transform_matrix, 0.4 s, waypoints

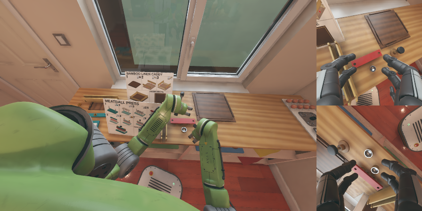R 435 -120 932, 31 -7 -95, -81 50 -30, 59, tips 18 -38 146, 18 37 147, -18 37 147, -18 -37 147. L 521 21 1024, 53 -21 -82, -13 -98 17, 64, tips 18 40 147, 18 -40 147, -18 -40 147, -18 40 147. Base. Camera 100 27 1608, 55 22 -81, 37 -93 0
right matrix: -0.493 -0.813 0.311 0.435 -0.864 0.499 -0.066 -0.120 -0.102 -0.301 -0.948 0.932; gripper: 0.059; thumb: 0.018 -0.038 0.146; index: 0.018 0.037 0.147; middle: -0.018 0.037 0.147; ring: -0.018 -0.037 0.147
left matrix: 0.840 -0.126 0.528 0.521 -0.014 -0.978 -0.210 0.021 0.543 0.169 -0.823 1.024; gripper: 0.064; thumb: 0.018 0.040 0.147; index: 0.018 -0.040 0.147; middle: -0.018 -0.040 0.147; ring: -0.018 0.040 0.147
base: 0.000 0.000 0.000

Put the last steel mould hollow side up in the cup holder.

right matrix: -0.052 -0.925 0.378 0.448 -0.993 0.008 -0.116 -0.125 0.104 -0.381 -0.919 0.917; gripper: 0.062; thumb: 0.018 -0.039 0.146; index: 0.018 0.039 0.147; middle: -0.018 0.039 0.147; ring: -0.018 -0.039 0.147
left ring: -0.018 0.039 0.147
